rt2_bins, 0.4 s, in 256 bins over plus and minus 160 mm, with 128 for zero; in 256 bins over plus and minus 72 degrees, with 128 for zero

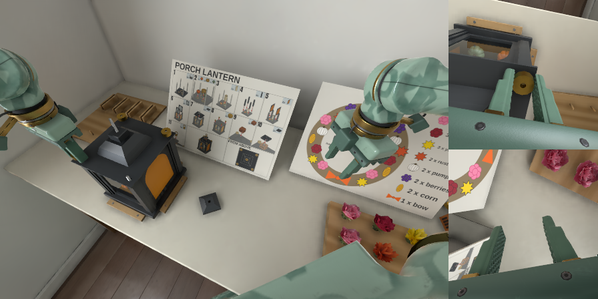R 301 -369 201, 0 0 -100, -99 12 0, 48. L 542 207 206, -1 0 -100, 73 68 -1, 23. Base. Head -20 51. Camera 149 -26 579, 59 -22 -78, -35 -94 0

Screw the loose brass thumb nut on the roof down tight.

0 128 128 128 128 128 128 143 128 128 127 128 127 47 214 128 128 128 128 128
